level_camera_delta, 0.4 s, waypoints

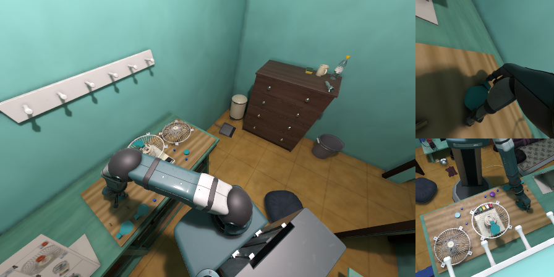R -548 858 280, -2 99 13, -99 -4 10, 68, tips 15 -9 124, 15 103 125, 7 44 74. Base. Camera 1666, 0 77 64, 100 0 0

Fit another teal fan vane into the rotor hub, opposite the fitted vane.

R501497505492512507499t500500500i500499500m500500500 B500500500
